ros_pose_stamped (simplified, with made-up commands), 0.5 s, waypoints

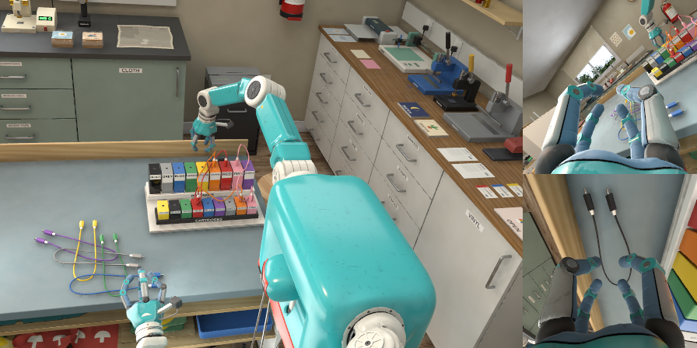R 169 -856 110, 7 -18 -98, 76 65 -7, 38, tips 0 -26 123, 26 0 123, 0 26 123, -26 0 124. L 418 -154 183, 8 -96 26, -100 -8 0, 30, tips 0 22 123, 21 0 123, 0 -22 123, -22 0 123. Base. Camera 458 747 1123, -26 -78 -56, -96 23 12
right_pose: {position: {x: 0.1685, y: -0.8556, z: 0.1102}, orientation: {x: 0.414, y: 0.905, z: -0.069, w: 0.069}}
right_gripper: {position: 0.0376}
right_thumb: {thumb_x: 0.0000, thumb_y: -0.0255, thumb_z: 0.1234}
right_index: {index_x: 0.0259, index_y: 0.0000, index_z: 0.1232}
right_middle: {middle_x: 0.0000, middle_y: 0.0255, middle_z: 0.1230}
right_ring: {ring_x: -0.0258, ring_y: 0.0000, ring_z: 0.1236}
left_pose: {position: {x: 0.4177, y: -0.1541, z: 0.1831}, orientation: {x: 0.449, y: -0.413, z: 0.582, w: 0.538}}
left_gripper: {position: 0.0300}
left_thumb: {thumb_x: 0.0000, thumb_y: 0.0218, thumb_z: 0.1232}
left_index: {index_x: 0.0214, index_y: 0.0000, index_z: 0.1230}
left_middle: {middle_x: 0.0000, middle_y: -0.0217, middle_z: 0.1234}
left_ring: {ring_x: -0.0217, ring_y: 0.0000, ring_z: 0.1229}
base: {forward: 0.0000, left: 0.0000, turn_left: 0.000}

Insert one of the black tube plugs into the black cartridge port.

right_pose: {position: {x: 0.1067, y: -0.8562, z: 0.0666}, orientation: {x: 0.234, y: 0.970, z: -0.049, w: 0.040}}
right_gripper: {position: 0.0380}
right_thumb: {thumb_x: 0.0000, thumb_y: -0.0256, thumb_z: 0.1234}
right_index: {index_x: 0.0256, index_y: 0.0000, index_z: 0.1235}
right_middle: {middle_x: 0.0000, middle_y: 0.0251, middle_z: 0.1231}
right_ring: {ring_x: -0.0261, ring_y: 0.0000, ring_z: 0.1237}
left_gripper: {position: 0.0295}
left_thumb: {thumb_x: 0.0000, thumb_y: 0.0220, thumb_z: 0.1233}
left_index: {index_x: 0.0218, index_y: 0.0000, index_z: 0.1223}
left_middle: {middle_x: 0.0000, middle_y: -0.0216, middle_z: 0.1234}
left_ring: {ring_x: -0.0226, ring_y: 0.0000, ring_z: 0.1228}
